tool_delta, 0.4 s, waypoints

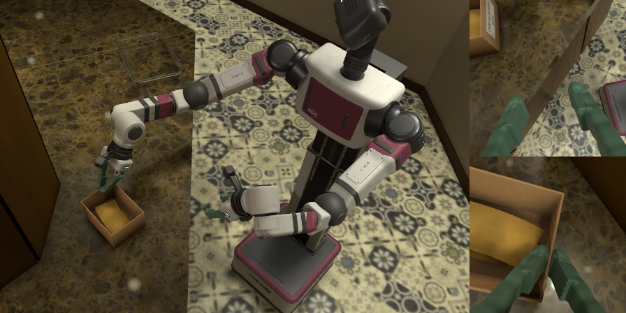R -295 1052 716, -39 82 -41, -72 0 70, 1. L 39 964 612, -46 80 39, 65 0 76, 45. Camera 1124, 7 77 63, 100 -9 0

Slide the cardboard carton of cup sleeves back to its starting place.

R501501501499501500518 L500500500500500500500
